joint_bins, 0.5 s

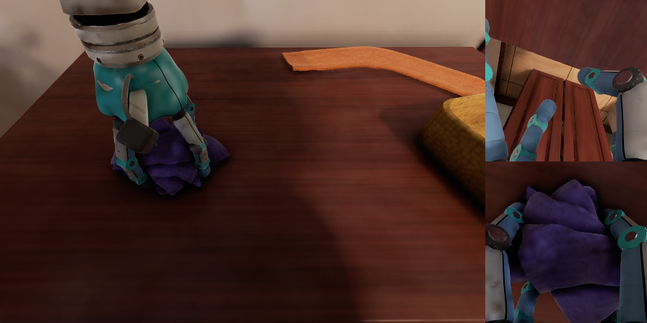R joints 75 1 -78 80 70 -86 31, 340 94 777, -1 -1 -100, 47 89 -1, 88, tips 0 -51 129, 44 0 128, 0 50 128, -38 0 127. L joints 54 78 -47 127 89 -92 128, 363 317 913, 1 0 -100, -39 -92 0, 32, tips 0 23 123, 81 0 119, 0 -23 123, -81 0 119. Torso joints 402. Base. Head 0 51. Camera 153 0 988, 63 0 -78, 0 -100 0

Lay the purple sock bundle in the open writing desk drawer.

128 128 128 129 127 128 129 80 128 140 123 120 128 126 128 112 124 128 128 126 128 128 128 128 128 128 128 65 128 128 128 128 128 128 128 128 128 128 128 128 128 128 128 128 128 128
